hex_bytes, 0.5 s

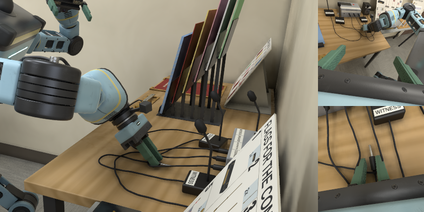R 15 417 764, 64 74 -20, -31 1 -95, 21. L -292 80 1144, 46 50 -73, -79 -14 -59, 110. Camera 434, 2 33 94, 100 -6 0

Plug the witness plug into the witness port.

7D87FF7DA800800800CE9800800800800800800000
